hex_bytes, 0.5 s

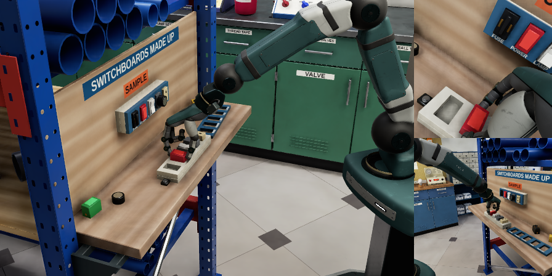R -81 647 1149, -9 97 -23, -95 -1 32, 24, tips 17 19 124, 16 69 124, 6 45 63. Base. Camera 1551, 0 47 89, 100 1 0

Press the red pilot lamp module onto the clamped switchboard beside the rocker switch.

8758016EC7B6864832AFA7F67C57FE7F68468098007F28268008007FE
